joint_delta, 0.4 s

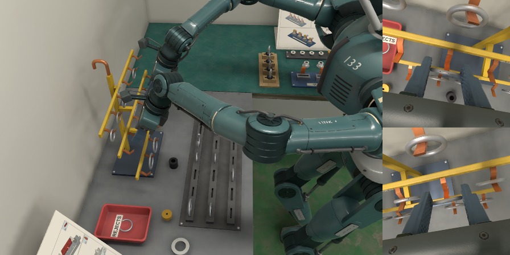R joints 103 21 -111 73 -99 62 -119, 654 -117 213, 49 -2 -87, -7 -100 -2, 41. L joints 99 16 -105 66 -100 62 -128, 666 81 213, 49 -3 -87, -7 -100 0, 41. Torso joints 412. Base. Camera 459 794 969, 5 -70 -72, -100 -4 -4

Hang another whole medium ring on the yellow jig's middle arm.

R469484496457493476484515 L471476497447496477478515 B500500500
